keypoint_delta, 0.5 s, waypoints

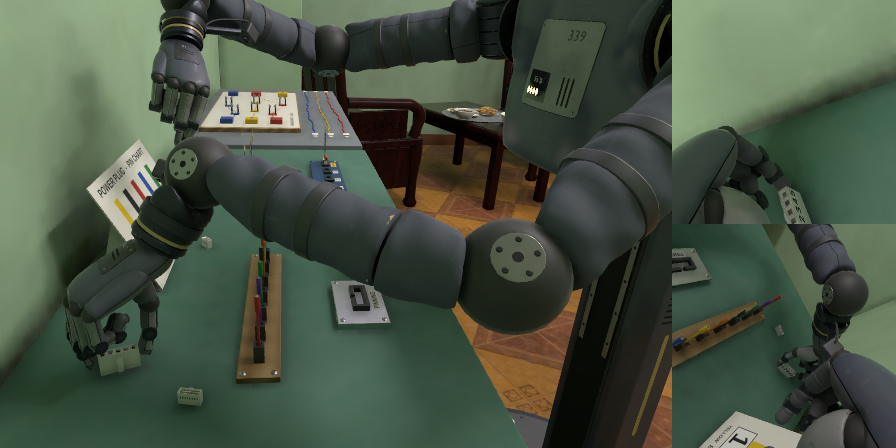R -216 189 731, -23 97 -11, 41 0 -91, 10, tips 15 29 125, 15 64 126, 6 44 74, -10 40 66, -21 39 60. L -229 357 464, 0 100 0, 88 0 47, 24, tips 15 -18 125, 15 -72 126, 6 -43 74, -10 -40 66, -22 -39 60. Base. Camera 383, 1 39 92, 100 -3 0

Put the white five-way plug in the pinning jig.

R499500500499499504503500496i500501500m500500500r500500501l500500501 L507442503488501489513501513t501484496i502515496m500500495r500500495l501500496 B500500500
